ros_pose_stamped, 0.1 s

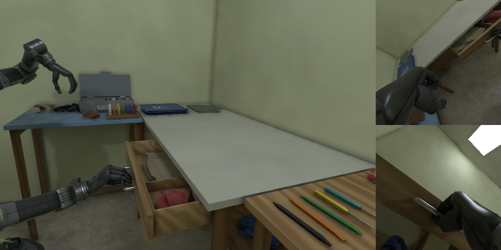R 621 -176 720, 94 0 -34, 34 0 94, 0, tips 14 42 123, 22 49 125, 4 48 124, -13 47 122, -27 55 109. L 379 271 1004, 0 0 -100, -100 9 0, 31, tips 15 -24 124, 21 -70 125, 4 -70 126, -12 -70 122, -28 -72 109. Base. Camera 549 -936 1139, 36 89 -26, 93 -37 4
right_pose: {position: {x: 0.6206, y: -0.1760, z: 0.7201}, orientation: {x: 0.579, y: 0.578, z: 0.406, w: 0.408}}
right_gripper: {position: 0.0000}
right_thumb: {thumb_x: 0.0143, thumb_y: 0.0425, thumb_z: 0.1232}
right_index: {index_x: 0.0220, index_y: 0.0488, index_z: 0.1249}
right_middle: {middle_x: 0.0040, middle_y: 0.0479, middle_z: 0.1237}
right_ring: {ring_x: -0.0125, ring_y: 0.0473, ring_z: 0.1219}
right_little: {little_x: -0.0270, little_y: 0.0549, little_z: 0.1085}
left_pose: {position: {x: 0.3794, y: 0.2711, z: 1.0039}, orientation: {x: -0.674, y: 0.739, z: 0.000, w: 0.001}}
left_gripper: {position: 0.0315}
left_thumb: {thumb_x: 0.0153, thumb_y: -0.0236, thumb_z: 0.1244}
left_index: {index_x: 0.0210, index_y: -0.0700, index_z: 0.1254}
left_middle: {middle_x: 0.0043, middle_y: -0.0701, middle_z: 0.1257}
left_ring: {ring_x: -0.0124, ring_y: -0.0704, ring_z: 0.1216}
left_little: {little_x: -0.0275, little_y: -0.0722, little_z: 0.1091}
base: {forward: 0.0000, left: 0.0000, turn_left: 0.000}

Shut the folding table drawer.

right_pose: {position: {x: 0.6474, y: -0.1763, z: 0.7209}, orientation: {x: 0.580, y: 0.578, z: 0.405, w: 0.407}}
right_thumb: {thumb_x: 0.0171, thumb_y: 0.0606, thumb_z: 0.1153}
right_index: {index_x: 0.0200, index_y: 0.0386, index_z: 0.1204}
right_middle: {middle_x: 0.0044, middle_y: 0.0452, middle_z: 0.1221}
right_ring: {ring_x: -0.0125, ring_y: 0.0472, ring_z: 0.1219}
right_little: {little_x: -0.0270, little_y: 0.0550, little_z: 0.1085}
left_pose: {position: {x: 0.3796, y: 0.2712, z: 1.0039}, orientation: {x: -0.674, y: 0.739, z: 0.000, w: 0.001}}
left_thumb: {thumb_x: 0.0152, thumb_y: -0.0232, thumb_z: 0.1244}
left_index: {index_x: 0.0210, index_y: -0.0705, index_z: 0.1255}
left_ring: {ring_x: -0.0122, ring_y: -0.0701, ring_z: 0.1215}
left_little: {little_x: -0.0277, little_y: -0.0723, little_z: 0.1092}
